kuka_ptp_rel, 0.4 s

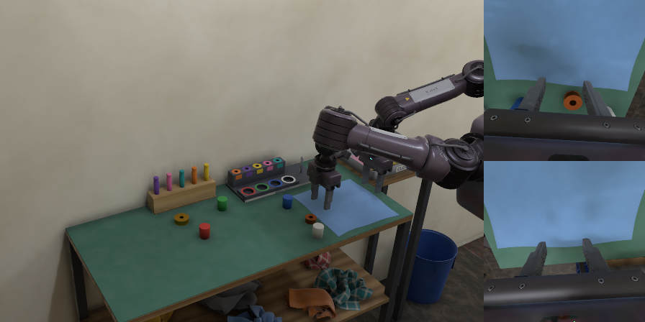R joints 104 -9 -115 74 -67 20 82, 471 98 49, 0 0 -100, 100 4 0, 54. L joints 115 56 -129 105 -70 9 48, 461 310 50, -1 0 -100, -100 -4 1, 55. Torso joints 663. Base. Camera -758 1285 1038, 76 -43 -49, -47 -88 4

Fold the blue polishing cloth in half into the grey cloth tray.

R: PTP_REL {A1 -3.14, A2 -0.80, A3 -1.85, A4 -1.38, A5 1.91, A6 -2.08, A7 -0.17}
L: PTP_REL {A1 -5.20, A2 -0.17, A3 1.39, A4 -1.61, A5 2.22, A6 -2.75, A7 -0.74}
